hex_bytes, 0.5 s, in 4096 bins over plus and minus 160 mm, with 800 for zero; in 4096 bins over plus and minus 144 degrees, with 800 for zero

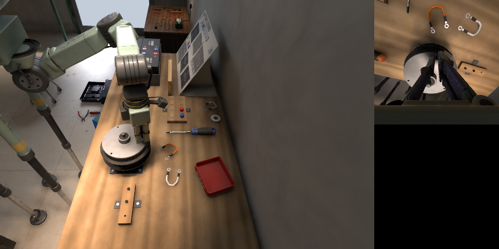R -113 515 421, 0 100 0, 35 0 -94, 8. Camera 636, 5 73 68, 100 -7 0

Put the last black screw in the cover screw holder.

8268417FF80080147BF4B
